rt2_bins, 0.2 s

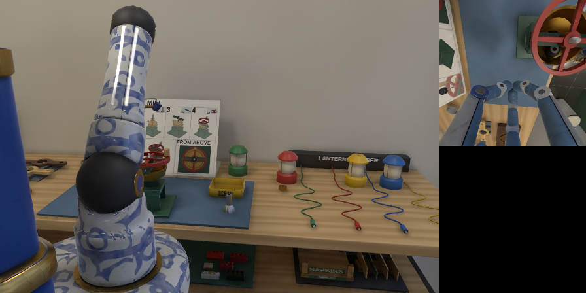R 467 337 185, -1 1 -100, -100 4 1, 3, tips 0 -10 146, 7 4 147, -8 5 146. Base. Camera -398 -445 503, 85 45 -28, 47 -88 0

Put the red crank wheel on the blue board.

0 128 128 128 128 128 128 255 128 129 128 126 128 128 130 127 128 128 128 128
